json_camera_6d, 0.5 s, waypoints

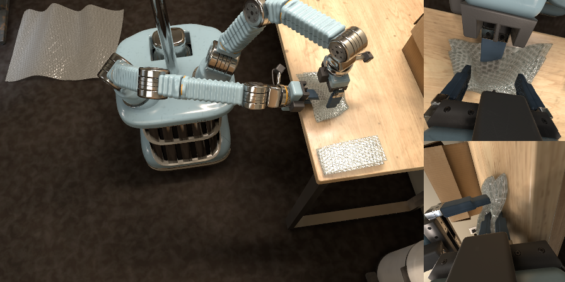R 338 -136 1196, 96 -2 28, -25 43 87, 9. L 353 -154 1191, 4 40 91, -14 -90 41, 88. Camera 1930, -4 -40 -91
{"right": {"position": [0.338, -0.136, 1.196], "rotation": [0.138, 0.901, -0.410, -0.247, 0.433, 0.867], "gripper": 0.009}, "left": {"position": [0.353, -0.154, 1.191], "rotation": [-0.990, 0.143, -0.017, -0.137, -0.904, 0.405], "gripper": 0.088}}

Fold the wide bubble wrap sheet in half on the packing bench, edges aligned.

{"right": {"position": [0.338, -0.135, 1.195], "rotation": [0.136, 0.903, -0.408, -0.235, 0.430, 0.872], "gripper": 0.005}, "left": {"position": [0.379, -0.157, 1.194], "rotation": [-0.990, 0.143, -0.015, -0.137, -0.905, 0.402], "gripper": 0.088}}
